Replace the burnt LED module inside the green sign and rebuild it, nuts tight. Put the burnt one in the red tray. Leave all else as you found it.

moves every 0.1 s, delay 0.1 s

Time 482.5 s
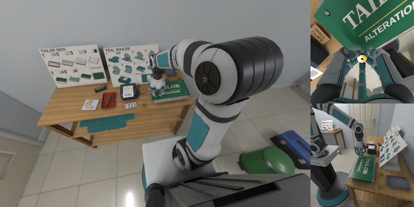C555 R504640374500600499517499401020t500481647i518494647m511514646r490514647l483494647e533528290 E489555

hold
R499506499501499500500
R497512498
R498514498
R499512499500499501500
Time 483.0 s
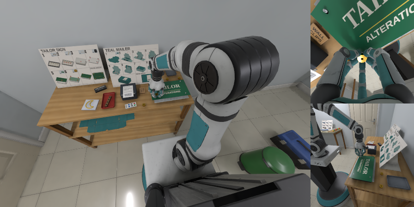C555 R502645374500600500518500402020t500481647i518494647m511514646r490514647l483494647e532529292 E489555

R500509499
R501506499
R501503499500501500500
R501500500500505500500
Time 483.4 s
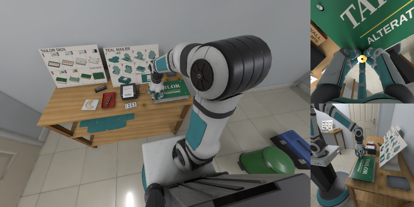C555 R502648373500600500519500402020t500481647i518494647m511514646r490514647l483494646e532529293 E489555

R501500500500522500500
R501500500500541500500
R501500500500550500500
R501500499500551500500i487506493r507488492l512503494
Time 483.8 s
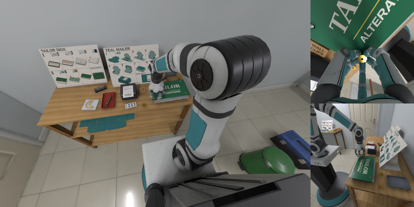C555 R502648374500600500477500403020t500482647i518494647m511514646r490515647l483494646e532529294 E489555

R501500499500551500500
R501500499500551500500
R501500499500551500500
R501500499500551500500
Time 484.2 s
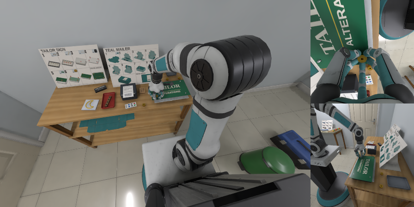C555 R502648373500600500411500455020t500481647i518494647m511514646r490514647l482495647e532529293 E489555

R502500499500551500500
R502500499500552500500
R501500499500552500500
R501500499500551500500
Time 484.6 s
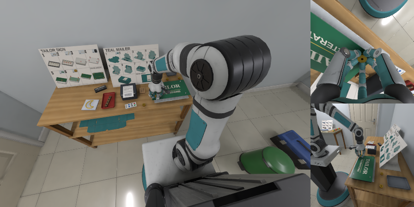C555 R502648373501600500405501530020t500482647i517494647m511514646r490514647l482495647e532529293 E489555

R501500499500551501500
R501500499500552501500
R501500499500553500500
R501500499500554500500
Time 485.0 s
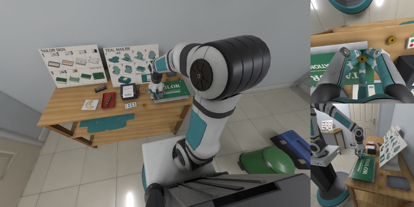C555 R502648374500600500445500583020t500482647i517494647m511514646r490514647l482495647e532529293 E489555

R501500499500554501500
R501500499500553501500
R501500499500553500500
R501500499500553500500
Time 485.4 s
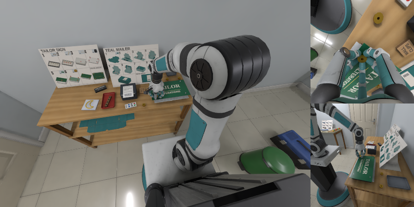C555 R502648374500600500531500595020t500482647i518494647m511514646r490514647l482495647e532529294 E489555

R501500499500553500500
R501500499500552501500
R501500499500551501500
R501500499500551500500
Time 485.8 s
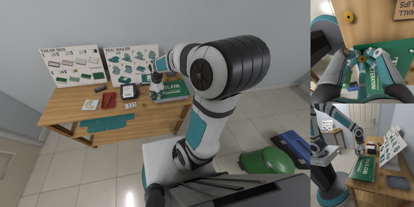C555 R502648374499600500589501545020t500482647i518494647m511514646r490514646l482495647e532529294 E489555

R501500499500551500500
R501500499500551500500
R501500499500551500500
R500500499500551500500
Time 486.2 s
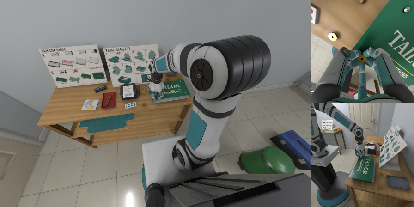C555 R502648373500600500596500470020t500481647i518494647m511514646r490514646l482495647e532529294 E489555

R501500499500551500500
R501500499500552500500
R501500499500540500500
R501500499500519500500
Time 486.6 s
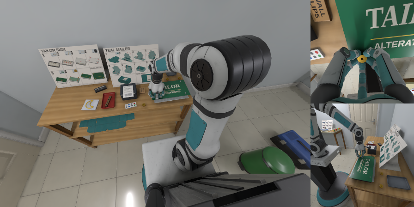C555 R502648373500600500557500418020t500481647i518494647m511514646r490514646l482495647e532529293 E489555

hold
hold
Rt500507496i490505494m496492496r505491495l510501495
R501500499500498500500t500502499i497502499m499497499r502497499l503501499
Rt500499500i501500500m500501500r500501500l499500500
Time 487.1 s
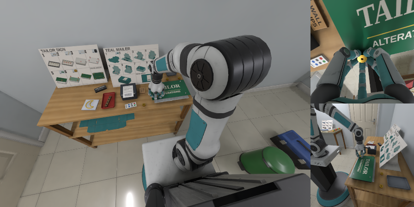C555 R502648373500600500550500413021t500481647i518494647m511514646r490514647l482494647e532529293 E489555

R501500500500494500500
R501500500500477500500t500499500m500501500r500501500l499500500
R501500499500459500500i501500500m501501500r499501500
R501500499500450500500t500497500i503499500m502502500r498502500l497499500
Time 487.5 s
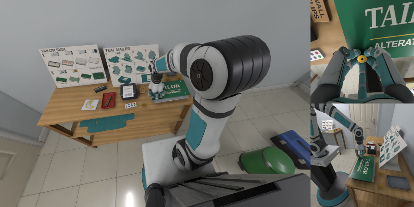C555 R502648373500600500569500427024t500479647i519494647m511516647r489516647l481494647e532529294 E489555

R501499500500449500500t500494499i506497499m504504499r496505499l495498499
R501499500500449501500t500495500m503504500l495498500
R501499499500449501500
R501499499500449500500i501500500
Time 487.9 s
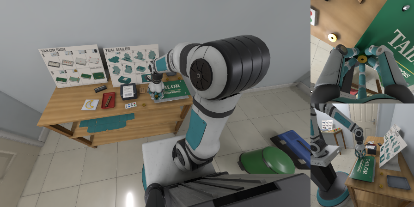C555 R502648373500600500600500505035t500474647i525492646m515520646r485520646l476492647e532529294 E489555

R501499500500449500500
R501499500500448500500
R501499499500448500500
R501499499500447500500
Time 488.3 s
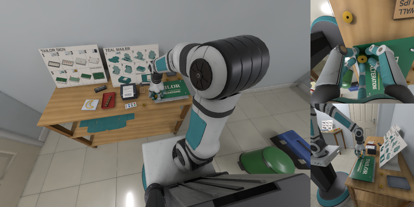C555 R502648373500600500574500567036t500473647i525492646m515520647r485521646l475492647e532529294 E489555

R501499499500447501500
R501499500500447501500
R501500500500446500500
R501500499500446500500
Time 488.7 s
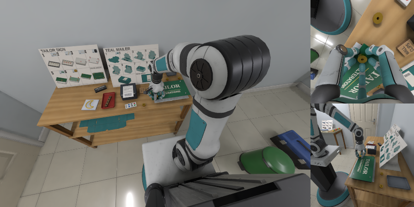C555 R502648373500600500493500600036t500473647i525492646m515520647r485521646l475492647e532529294 E489555

R501499499500447500500
R501499499500447500500
R501499500500446500500
R501499500500446500500
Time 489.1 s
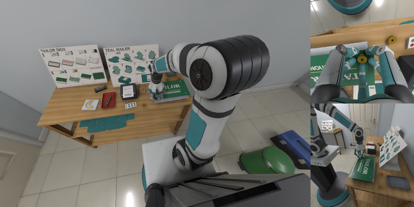C555 R502648373500600500423501564036t500473647i525492646m515520647r485521646l475492647e532529294 E489555

R501499499500447500500
R501499499500449500500
R501499499500449500500
R501499499500449500500
